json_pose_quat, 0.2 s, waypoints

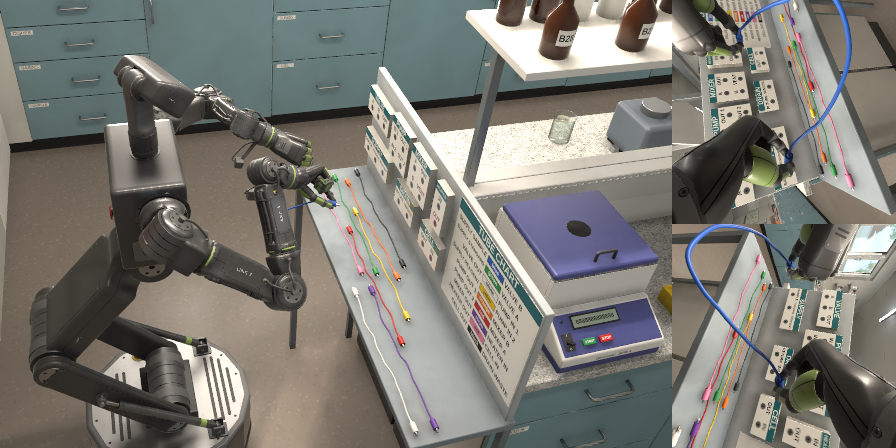R 468 -66 194, 67 -43 -60, 53 85 -1, 2, tips 15 35 124, 16 58 125, 6 45 63, -10 43 56, -22 42 51. L 471 177 152, 66 43 -61, -53 85 1, 2, tips 15 -35 124, 16 -58 125, 7 -45 62, -11 -43 56, -22 -42 51. Base. Camera -9 -1429 1373, 26 71 -66, 96 -28 7
{"right": {"position": [0.468, -0.066, 0.194], "rotation": [0.426, 0.244, 0.862, -0.127], "gripper": 0.002, "thumb": [0.015, 0.035, 0.124], "index": [0.016, 0.058, 0.125], "middle": [0.006, 0.045, 0.063], "ring": [-0.010, 0.043, 0.056], "little": [-0.022, 0.042, 0.051]}, "left": {"position": [0.471, 0.177, 0.152], "rotation": [0.420, -0.247, 0.864, 0.128], "gripper": 0.002, "thumb": [0.015, -0.035, 0.124], "index": [0.016, -0.058, 0.125], "middle": [0.007, -0.045, 0.062], "ring": [-0.011, -0.043, 0.056], "little": [-0.022, -0.042, 0.051]}, "base": [0.000, 0.000, 0.000]}

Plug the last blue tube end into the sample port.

{"right": {"position": [0.468, -0.065, 0.194], "rotation": [0.424, 0.247, 0.862, -0.127], "gripper": 0.000, "thumb": [0.016, 0.046, 0.120], "index": [0.018, 0.048, 0.121], "middle": [0.006, 0.045, 0.062], "ring": [-0.010, 0.042, 0.056], "little": [-0.022, 0.042, 0.050]}, "left": {"position": [0.470, 0.178, 0.153], "rotation": [0.422, -0.252, 0.862, 0.129], "gripper": 0.000, "thumb": [0.017, -0.048, 0.120], "index": [0.018, -0.046, 0.121], "middle": [0.006, -0.045, 0.062], "ring": [-0.010, -0.042, 0.056], "little": [-0.022, -0.041, 0.051]}, "base": [-0.001, 0.048, 0.001]}
